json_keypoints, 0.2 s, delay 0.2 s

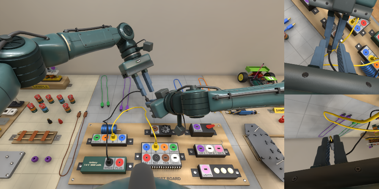R 472 -32 911, 60 47 -65, -62 79 0, 10. L 491 -18 959, -50 -40 -76, -62 78 0, 24. Base. Head 0 43. Camera 112 0 1294, 73 0 -68, 0 -100 0
{"right": {"points": [400.4, -88.3, 988.7, 481.6, -43.8, 911.0, 463.2, -20.3, 910.9]}, "left": {"points": [551.4, 30.1, 1050.6, 477.2, -1.2, 958.9, 504.5, -35.6, 959.0]}, "base": [0.0, 0.0, 0.000], "head": [0.000, 0.752]}

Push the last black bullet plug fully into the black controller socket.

{"right": {"points": [400.4, -88.3, 988.7, 478.5, -39.9, 911.0, 466.2, -24.2, 910.9]}, "left": {"points": [564.9, 43.4, 1008.0, 481.5, 4.4, 928.0, 508.8, -30.0, 928.3]}}
